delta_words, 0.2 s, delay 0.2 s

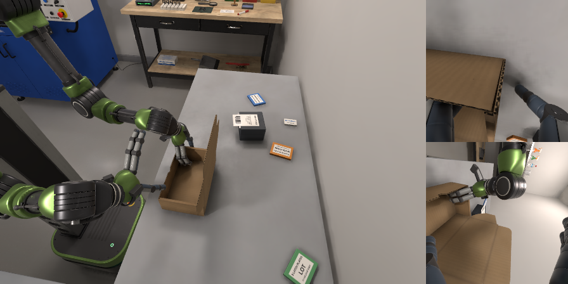R -173 518 385, 45 15 88, -18 -95 25, 126, tips 0 -103 126, 12 102 128, -12 102 129. L -99 729 560, 31 93 -21, 21 15 97, 60, tips 0 39 145, 12 -38 146, -12 -38 146. Base. Camera 753, 0 75 66, 100 0 0

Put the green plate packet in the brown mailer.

R right 0t500500500i500500500m500500500 L left 1 up 34 tipnear 1 cw 1 tipright 4 open 1t500500500i500500500m500500500 B500500500
